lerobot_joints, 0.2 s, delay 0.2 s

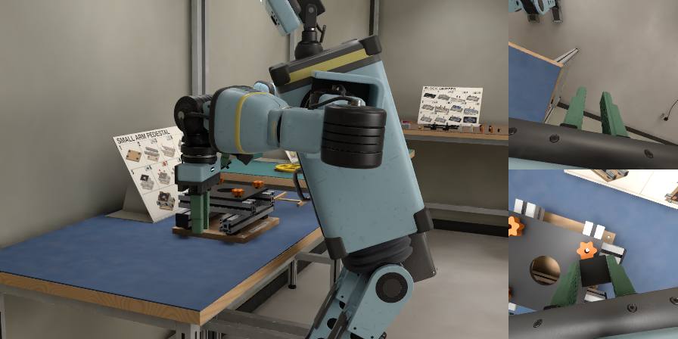R joints 129 106 -109 138 -100 83 27, 306 -438 194, 23 1 -97, 10 -99 2, 39. L joints 114 94 -92 134 92 -93 26, 301 414 212, 0 0 -100, 23 97 0, 22. Torso joints 466. Base. Camera 191 1578 525, 1 -98 -17, -100 -1 1
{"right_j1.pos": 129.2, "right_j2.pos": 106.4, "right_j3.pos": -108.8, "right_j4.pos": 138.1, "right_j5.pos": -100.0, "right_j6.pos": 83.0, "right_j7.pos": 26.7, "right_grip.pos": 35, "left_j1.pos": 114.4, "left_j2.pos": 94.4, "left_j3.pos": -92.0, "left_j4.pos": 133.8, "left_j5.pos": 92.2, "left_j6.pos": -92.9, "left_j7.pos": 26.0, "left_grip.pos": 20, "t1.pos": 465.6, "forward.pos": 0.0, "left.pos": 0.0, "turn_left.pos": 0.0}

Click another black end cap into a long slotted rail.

{"right_j1.pos": 126.5, "right_j2.pos": 75.5, "right_j3.pos": -107.5, "right_j4.pos": 135.8, "right_j5.pos": -84.6, "right_j6.pos": 91.8, "right_j7.pos": 33.4, "right_grip.pos": 26, "left_j1.pos": 114.3, "left_j2.pos": 94.5, "left_j3.pos": -92.0, "left_j4.pos": 133.8, "left_j5.pos": 92.2, "left_j6.pos": -92.9, "left_j7.pos": 26.0, "left_grip.pos": 20, "t1.pos": 465.8, "forward.pos": 0.0, "left.pos": 0.1, "turn_left.pos": 0.0}
